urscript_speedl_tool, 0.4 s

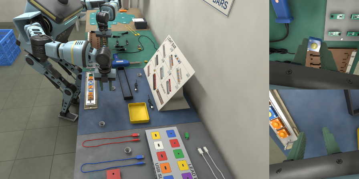R -131 677 774, 0 100 0, 100 0 3, 36. L -201 672 1271, 1 100 0, -100 1 5, 25. Base. Camera 770, 3 66 75, 100 -4 0

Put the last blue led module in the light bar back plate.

speedl(in_tool([-0.045, 0.046, 0.000, 0.01, -0.01, 0.04]), a=5) # right
rq_move(171) # right
speedl(in_tool([0.010, 0.116, -0.001, 0.00, 0.00, -0.14]), a=5) # left
rq_move(208) # left
set_base([0.000, 0.000, 0.000])
